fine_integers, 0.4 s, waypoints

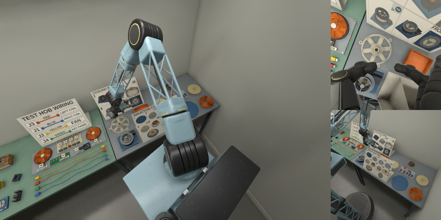R 721 26 196, 28 -2 -96, 16 -99 7, 41, tips 0 -33 158, 30 125 157, 0 31 160, -30 125 157. Base. Camera -6 155 1132, 43 -38 -82, -67 -75 0
72073,2634,19613,30540,2550,4282,4119,0,-3350,15762,3034,12489,15679,0,3099,16025,-3034,12490,15677,0,0,0

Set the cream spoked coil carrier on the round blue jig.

74284,7552,10662,30728,3397,4577,4138,0,-3384,15787,3034,12485,15695,0,3121,15996,-3034,12486,15694,10,0,-4
